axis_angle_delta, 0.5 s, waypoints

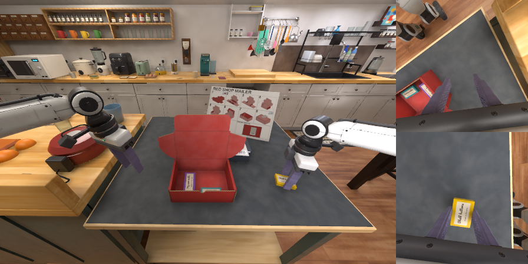R 495 -362 47, 0 0 -100, -95 30 0, 50. L 488 239 141, 7 -14 -99, 43 90 -9, 59. Base. Head 0 34. Camera 159 -1 518, 82 0 -57, 0 -100 0

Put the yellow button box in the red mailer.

right position: -3.1 11.2 6.5; rotation: 0.03 0.01 -1.00 27.0; gripper: 4.0
left position: -0.1 0.0 0.0; rotation: -0.47 -0.88 0.08 0.1
base: 0.0 0.0 0.0
